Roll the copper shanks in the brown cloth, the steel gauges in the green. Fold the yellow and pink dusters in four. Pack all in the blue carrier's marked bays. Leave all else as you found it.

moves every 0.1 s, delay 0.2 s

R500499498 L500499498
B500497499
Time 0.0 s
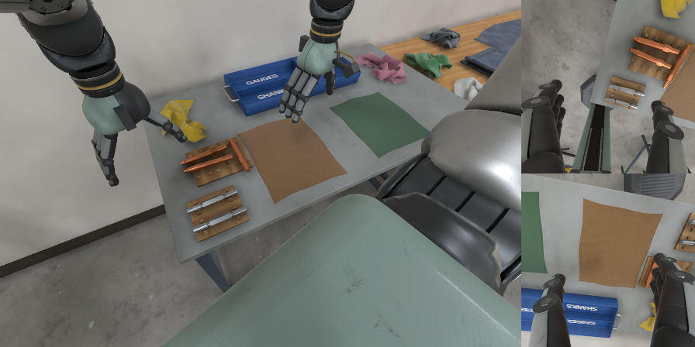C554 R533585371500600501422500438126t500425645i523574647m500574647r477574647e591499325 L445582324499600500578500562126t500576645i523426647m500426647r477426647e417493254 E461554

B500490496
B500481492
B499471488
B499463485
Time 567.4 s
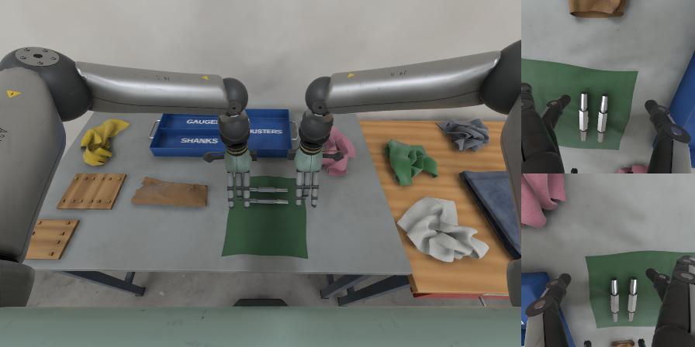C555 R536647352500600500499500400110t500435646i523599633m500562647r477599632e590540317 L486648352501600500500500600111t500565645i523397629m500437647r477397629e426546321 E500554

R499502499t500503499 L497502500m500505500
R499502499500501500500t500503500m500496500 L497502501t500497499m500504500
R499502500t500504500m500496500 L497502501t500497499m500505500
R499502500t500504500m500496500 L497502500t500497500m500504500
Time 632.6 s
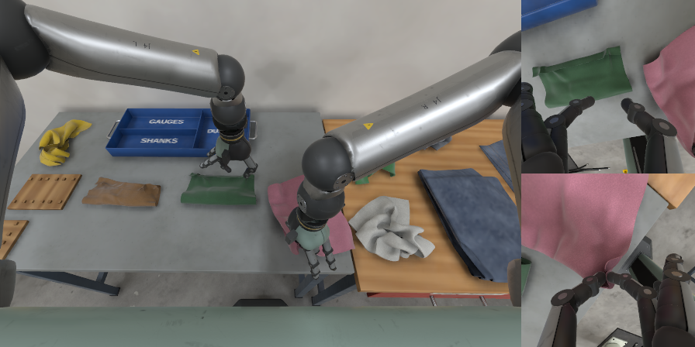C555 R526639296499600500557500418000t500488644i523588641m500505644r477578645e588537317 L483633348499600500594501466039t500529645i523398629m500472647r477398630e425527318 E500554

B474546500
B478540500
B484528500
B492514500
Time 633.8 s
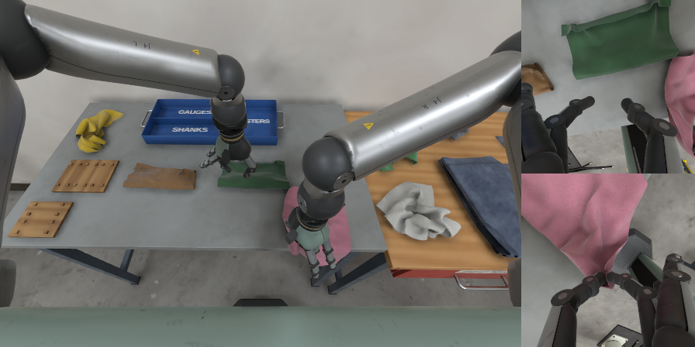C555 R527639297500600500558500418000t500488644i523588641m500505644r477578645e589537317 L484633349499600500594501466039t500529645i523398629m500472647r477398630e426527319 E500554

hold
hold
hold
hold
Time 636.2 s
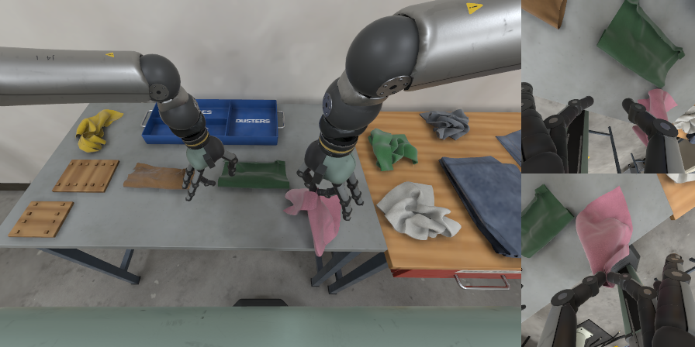C555 R534605317500600500583500445000t500488644i523588641m500505644r477578645e601509301 L474628340523597499586480546042t500531645i523398629m500471647r477398630e396535308 E500554

R503481507500493500500e499486490 L500498495495489493500
R503480507500493500500e497481488 L499498495493489492500
R502478506500493500500e497483489 L498498495492489491500
R502477506500493500500e498488491 L499498495492488490500
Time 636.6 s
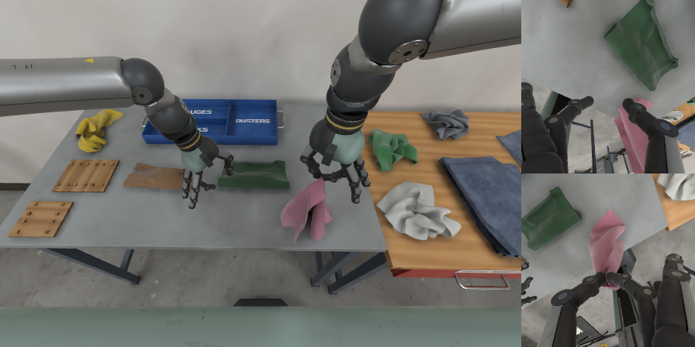C555 R535596320500600500589500454000t500489644i523588641m500505644r477578645e602503297 L473627338532595497574477564043t500531645i523398629m500471647r477398630e390538304 E500554

R502478505500492500500e498491492 L499499495492488490500
R502477506500492500500e497490492 L499498495491487490500
R502477506500492500500e494485490 L499498495491487490500
R503477506500492500500e492481486 L499499495491487490500
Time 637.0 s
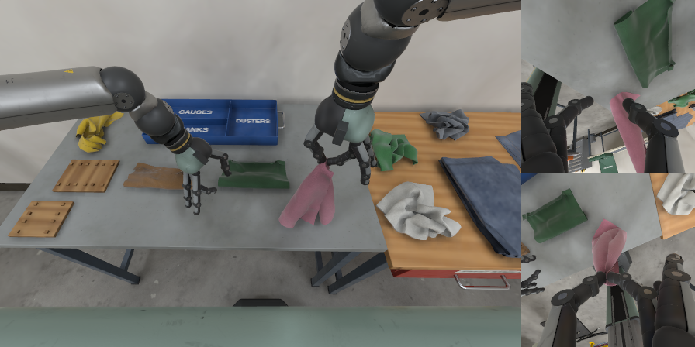C555 R536586323500600500594500465000t500489643i523588641m500505644r477578645e602497292 L473627336546588493557477579043t500531645i523398629m500471647r477398630e383543299 E500554

R502477505500492500500e492484488 L499499495491488489500
R502477505500492500500 L499499495492488489500
R503478505500492500500 L499498495492488490500
R503479505500492500500 L500499495492488491500
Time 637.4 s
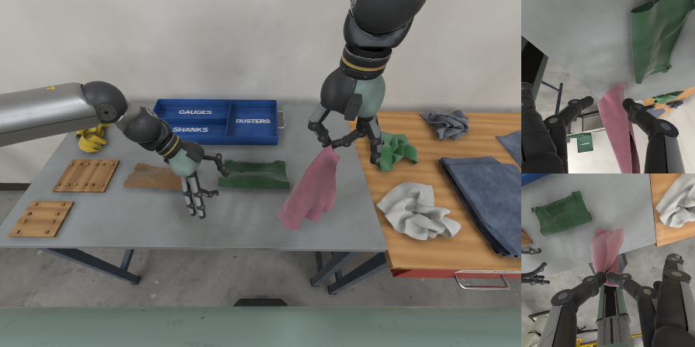C555 R537576326500600500597500477000t500489643i523588641m500505644r477578645e600490286 L473626335561579491537481591043t500531645i523398629m500471647r477398630e376548292 E500554

R502480505500493500500 L500499495492489491500
R502482504500493500500 L500499495493490492500
R502483503500494499500 L500499496494490492500
R502484502500495499500 L500499496494491493500
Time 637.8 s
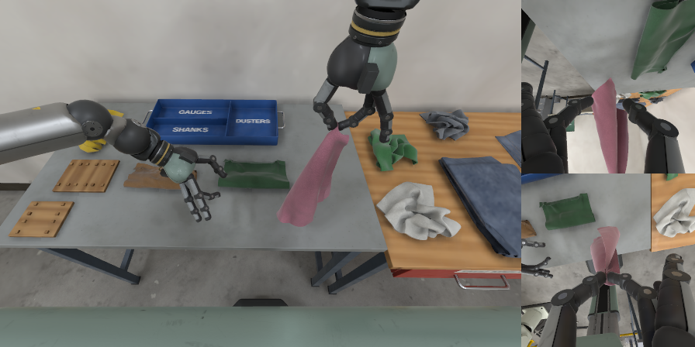C555 R538568329500600500599500488000t500489643i523588641m500505644r477578645e598486283 L473626333572569494518489598043t500531645i523398629m500471647r477398630e371553285 E500554

R501486502500495500500 L500499496495493494500
R502489502500496500500 L500499497496494495500
R503491501500497500500 L501499497497495496500
R502494500500498500500 L501499498498496497500
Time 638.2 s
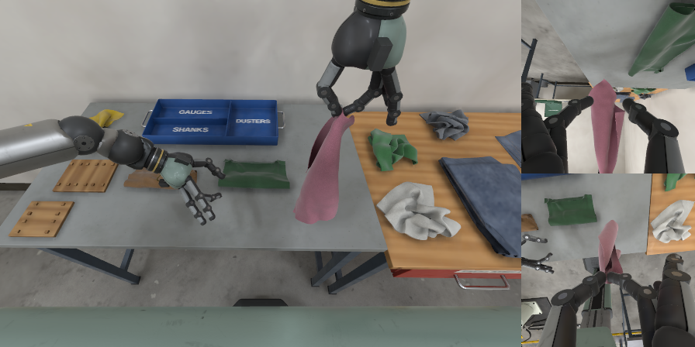C555 R538561331500600500600500497000t500489643i523588641m500505644r477578645e595483281 L473626332579561498505497600043t500531645i523398629m500471647r477398630e367557279 E500554

R501496500500498500500 L501499498498498498500
L501500499499499499500
hold
hold
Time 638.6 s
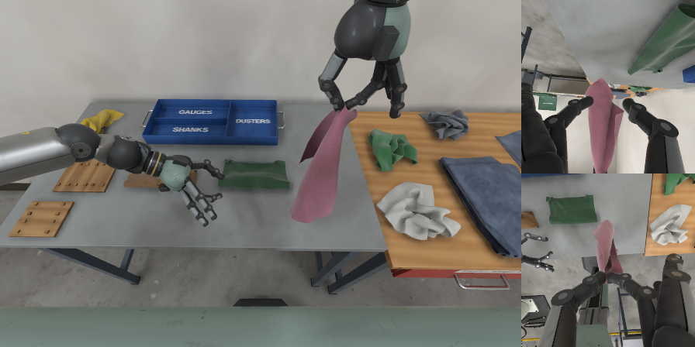C555 R539559331500600500600500500000t500489643i523588641m500505644r477578645e594482280 L473626331582558500500500600043t500531645i523398629m500471647r477398630e366558276 E500554

hold
R501499498
hold
hold
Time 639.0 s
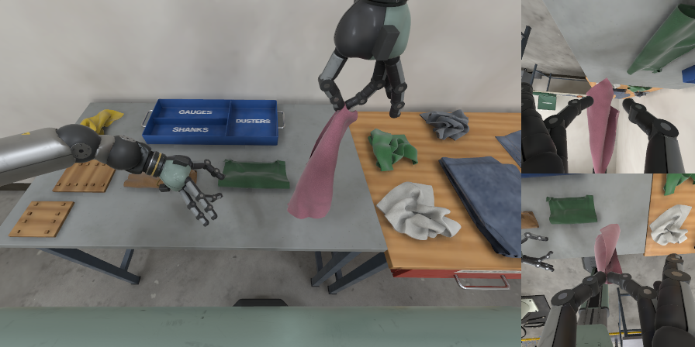C555 R538559331500600500600500500000t500489643i523588641m500505644r477578645e594482280 L473626332582557500500500600043t500531645i523398629m500471647r477398630e366558276 E500554

R501499498
hold
hold
hold
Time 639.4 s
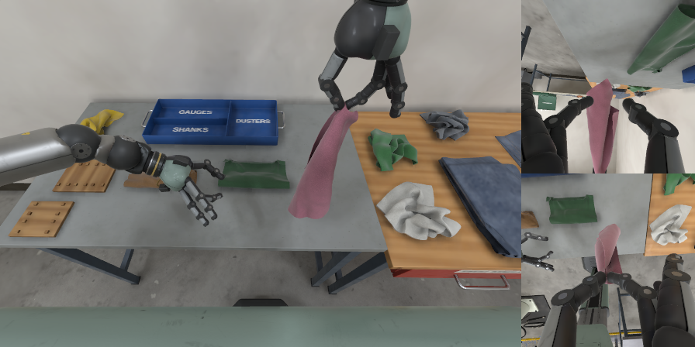C555 R538559331500600500600500500000t500489643i523588641m500505644r477578645e594482280 L473626332582557500500500600043t500531645i523398629m500471647r477398630e366558276 E500554

hold
hold
hold
hold
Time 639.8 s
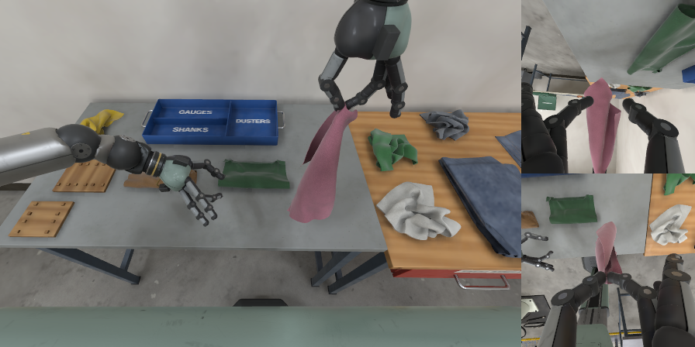C555 R538559331500600500600500500000t500489643i523588641m500505644r477578645e594482280 L473626332582557500500500600043t500531645i523398629m500471647r477398630e366558276 E500554

hold
hold
hold
hold
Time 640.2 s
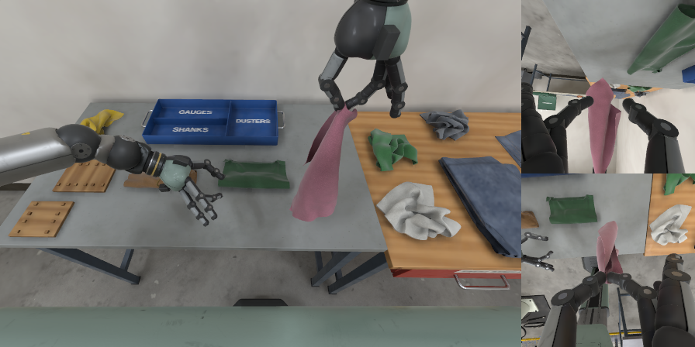C555 R538559331500600500600500500000t500489643i523588641m500505644r477578645e594482280 L473626332582557500500500600043t500531645i523398629m500471647r477398630e366558276 E500554

hold
hold
hold
hold
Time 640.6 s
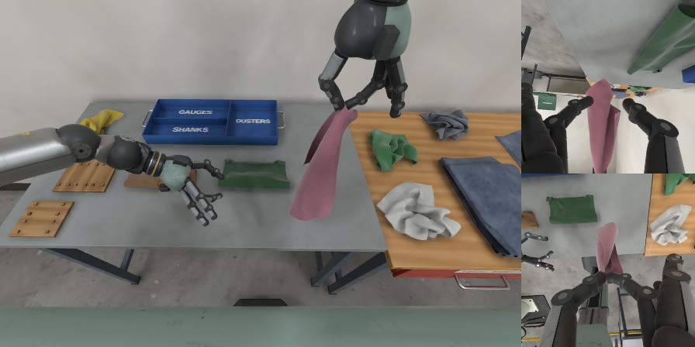C555 R538559331500600500600500500000t500489643i523588641m500505644r477578645e594482280 L473626332582557500500500600043t500531645i523398629m500471647r477398630e366558276 E500554

hold
hold
hold
hold
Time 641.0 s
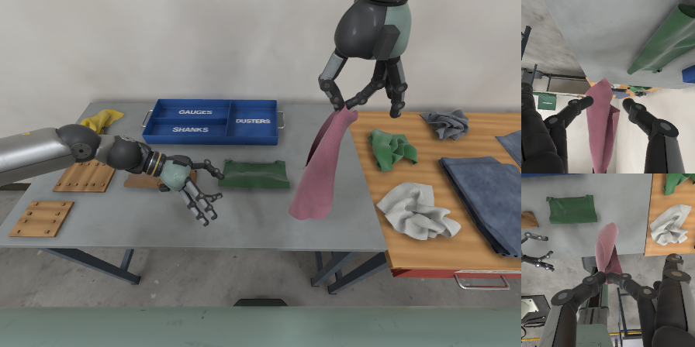C555 R538559331500600500600500500000t500489643i523588641m500505644r477578645e594482280 L473626332582557500500500600043t500531645i523398629m500471647r477398630e366558276 E500554

hold
hold
hold
hold
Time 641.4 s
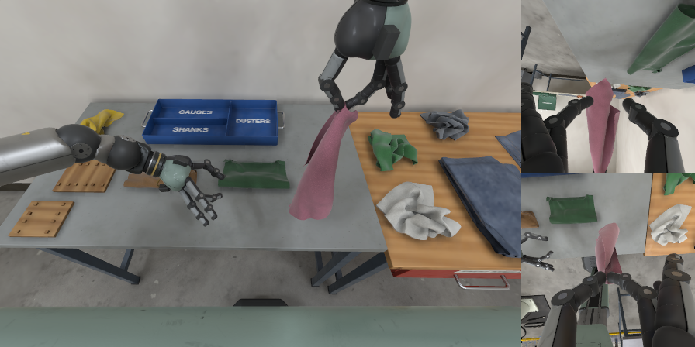C555 R538559331500600500600500500000t500489643i523588641m500505644r477578645e594482280 L473626332582557500500500600043t500531645i523398629m500471647r477398630e366558276 E500554

hold
hold
hold
hold
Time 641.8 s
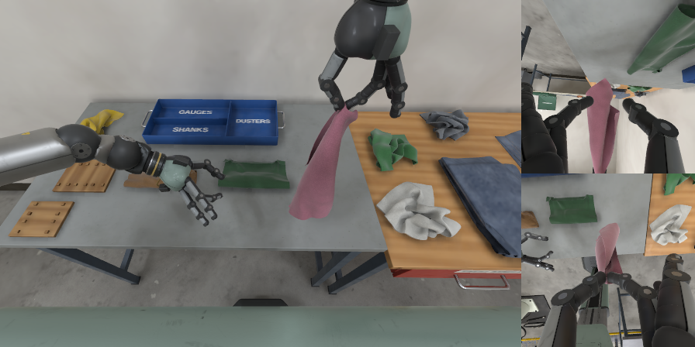C555 R538559331500600500600500500000t500489643i523588641m500505644r477578645e594482280 L473626332582557500500500600043t500531645i523398629m500471647r477398630e366558276 E500554

hold
hold
hold
hold
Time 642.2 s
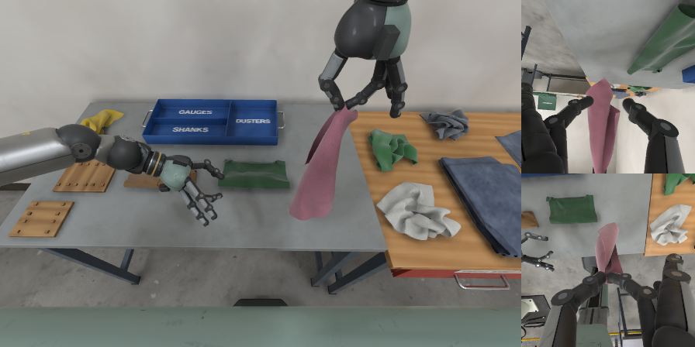C555 R538559331500600500600500500000t500489643i523588641m500505644r477578645e594482280 L473626332582557500500500600043t500531645i523398629m500471647r477398630e366558276 E500554

hold
hold
hold
hold
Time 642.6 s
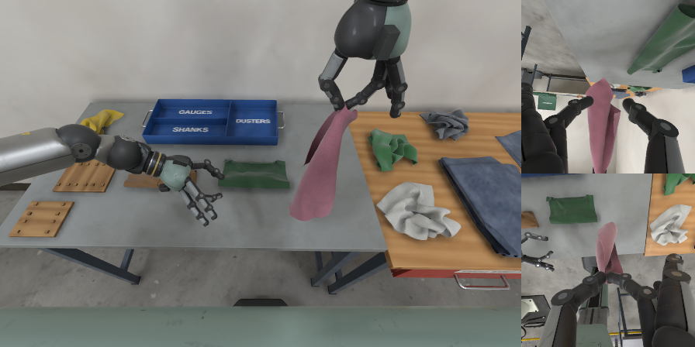C555 R538559331500600500600500500000t500489643i523588641m500505644r477578645e594482280 L473626332582557500500500600043t500531645i523398629m500471647r477398630e366558276 E500554

hold
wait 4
L501498499499499500500
L502498499498499500500
L503498499497498500500
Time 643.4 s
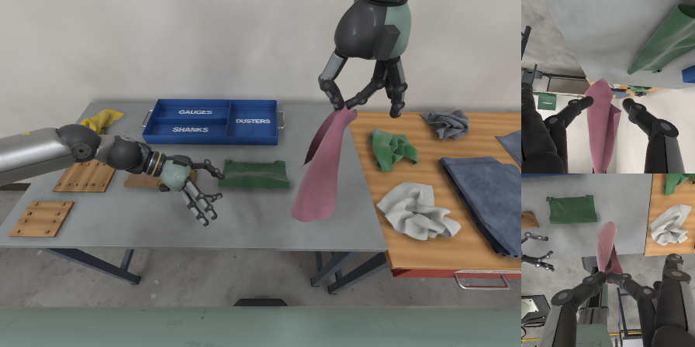C555 R538559331500600500600500500000t500489643i523588641m500505644r477578645e594482280 L473626332582557500500500600043t500531645i523398629m500471647r477398630e366558276 E500554

L504497500495496500500
L505497500493495500500
L506496500491494500500
L507496501490493500500
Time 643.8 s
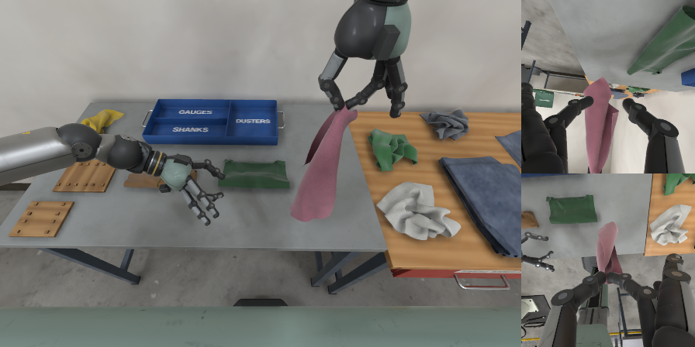C555 R538559331500600500600500500000t500489643i523588641m500505644r477578645e594482280 L474625332582557500496505600043t500531645i523398629m500471647r477398630e366558277 E500554

L508495501489492500500e504499508
L509495500488491500500e503498506
L509495500487491500500t500499500m500501500
L509495501486491500500
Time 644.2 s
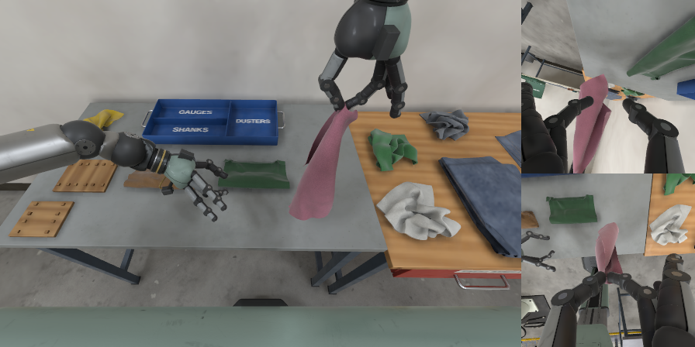C555 R539559331500600500600500500000t500489643i523588641m500505644r477578645e594482280 L476624333582557500486520597043t500531645i523398629m500471647r477398630e367558279 E500554

L510494501485490500500
L510495501485489500500
L510494501485489500500
L510494501485490500500
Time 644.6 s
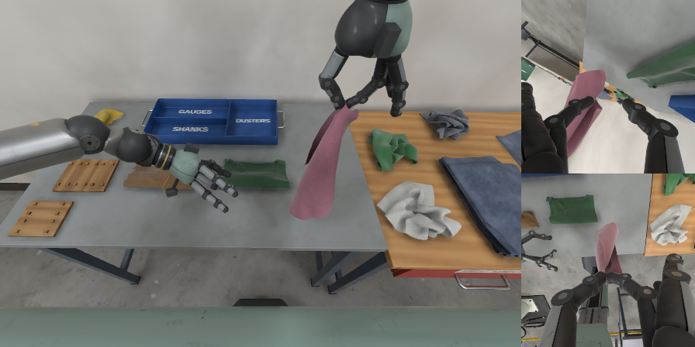C555 R538558331500600500600500500000t500489643i523588641m500505644r477578645e594482279 L480621333582557500472540587041t500530645i523398629m500471647r477398630e369558281 E500554

L510495501485490500500
L510495501485490500500
L509495501486490500500m500501500
L509495501486490500500
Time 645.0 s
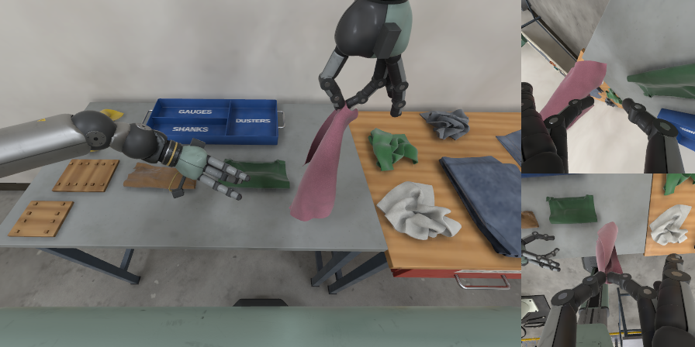C555 R538558331500600500600500500000t500489643i523588641m500505644r477578645e594482279 L484619334582557500459559570041t500530645i523398629m500471647r477398630e370559284 E500554

L509496501487491500500t500499500
L509497501487491499500
L509496501486491498500m500501500e505500507
L509496501485491498500
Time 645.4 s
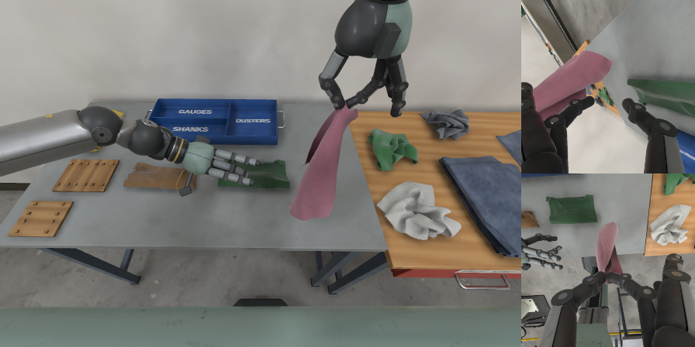C555 R538558331500600500600500500000t500489643i523588641m500505644r477578645e594482279 L488617335582557500450572549040t500530645i523398629m500472647r477398630e372560286 E500554

L509496501485491498500t500499500
L509497501485491498500
L509496501485491498500t500499500m500501500
L510497501484491498500
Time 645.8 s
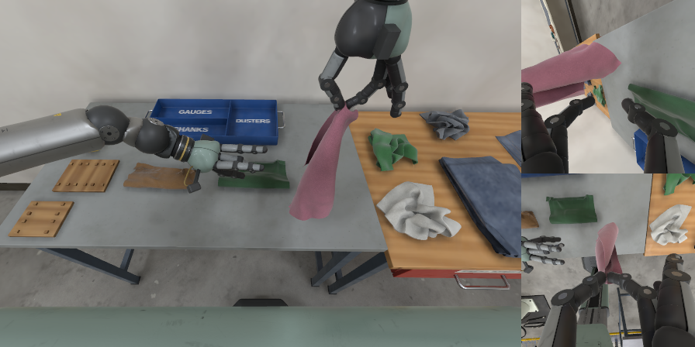C555 R538559331500600500600500500000t500489643i523588641m500505644r477578645e594482279 L492616336584554499447582524039t500530645i523398629m500473647r477398630e374561288 E500554

L510496501485490498500t500498499
L510496501485490499500
L509497500485491499500m500501500
L509497501485491498500
